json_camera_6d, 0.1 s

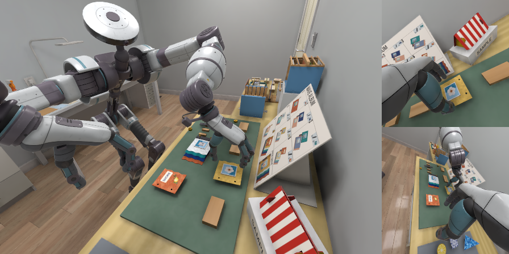R -206 103 397, 6 84 54, 83 -34 44, 77, tips 21 9 153, 30 107 155, 6 107 154. L 133 116 606, 7 85 53, -94 -12 32, 77, tips 21 -9 153, 30 -107 155, 6 -107 155. Camera 506, -7 -84 -53
{"right": {"position": [-0.206, 0.103, 0.397], "rotation": [-0.548, -0.421, 0.723, 0.835, -0.336, 0.437], "gripper": 0.077, "thumb": [0.021, 0.009, 0.153], "index": [0.030, 0.107, 0.155], "middle": [0.006, 0.107, 0.154]}, "left": {"position": [0.133, 0.116, 0.606], "rotation": [-0.334, 0.519, -0.787, -0.940, -0.122, 0.319], "gripper": 0.077, "thumb": [0.021, -0.009, 0.153], "index": [0.030, -0.107, 0.155], "middle": [0.006, -0.107, 0.155]}}

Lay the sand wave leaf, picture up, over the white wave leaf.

{"right": {"position": [-0.206, 0.103, 0.397], "rotation": [-0.548, -0.421, 0.723, 0.835, -0.336, 0.437], "gripper": 0.077, "thumb": [0.021, 0.009, 0.153], "index": [0.030, 0.106, 0.155], "middle": [0.006, 0.107, 0.154]}, "left": {"position": [0.135, 0.121, 0.605], "rotation": [-0.338, 0.519, -0.785, -0.939, -0.124, 0.322], "gripper": 0.077, "thumb": [0.021, -0.009, 0.153], "index": [0.030, -0.107, 0.155], "middle": [0.006, -0.106, 0.154]}}
